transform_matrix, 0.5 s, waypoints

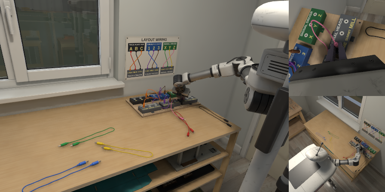R 857 -209 57, 33 -56 -76, -86 -50 0, 11. Base. Camera -75 671 616, 78 -47 -41, -49 -87 7
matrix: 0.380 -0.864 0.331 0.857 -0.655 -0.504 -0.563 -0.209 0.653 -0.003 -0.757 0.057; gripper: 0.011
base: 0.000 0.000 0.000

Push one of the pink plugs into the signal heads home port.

matrix: 0.379 -0.864 0.331 0.857 -0.656 -0.503 -0.563 -0.209 0.653 -0.004 -0.757 0.059; gripper: 0.026
